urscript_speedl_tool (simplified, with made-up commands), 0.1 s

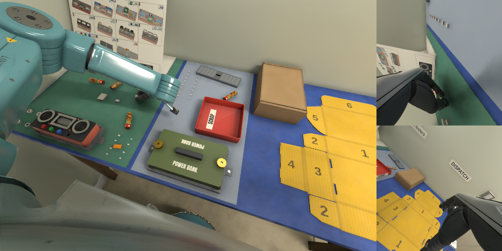R 500 157 2, 0 100 0, 31 0 95, 96, tips 15 -12 123, 21 106 124, 4 106 125. L -196 453 436, -76 65 3, -3 0 -100, 1, tips 16 -34 125, 16 -56 126, 7 -43 68. Base. Head 18 57. Camera 470, 0 84 54, 100 0 0

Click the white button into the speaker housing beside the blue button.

right: speedl(in_tool([0.000, 0.000, 0.000, 0.00, 0.00, 0.00]), a=5)
right: rq_move(0)
right: set_thumb([0.000, 0.000, 0.000])
right: set_index([0.000, 0.000, 0.000])
right: set_middle([0.000, 0.000, 0.000])
left: speedl(in_tool([0.000, 0.000, 0.000, 0.00, 0.00, 0.00]), a=5)
left: rq_move(255)
left: set_thumb([0.000, 0.000, 0.000])
left: set_index([0.000, 0.000, 0.000])
left: set_middle([0.000, 0.000, 0.000])
set_base([0.000, 0.000, 0.00])
set_head([0.00, 0.00])
